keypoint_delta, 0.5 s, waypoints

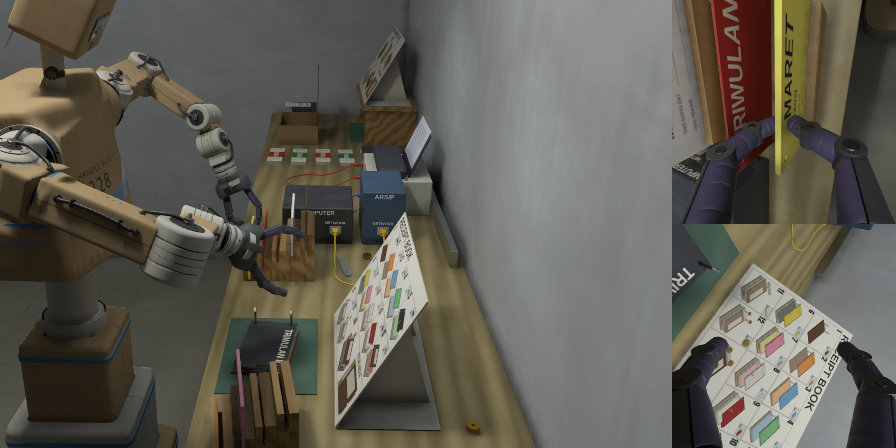R -81 652 1405, 70 50 50, 25 -84 49, 106, tips 0 -63 148, 0 60 149. L -206 753 1848, 41 90 -11, -91 40 -8, 5, tips 0 11 146, 0 -11 147. Base. Camera 859, 1 37 93, 100 -2 0

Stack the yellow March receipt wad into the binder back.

R499504507497510495503488507t500494498i500508498 L529476502447510497441523495t500470480i500542468 B500500500
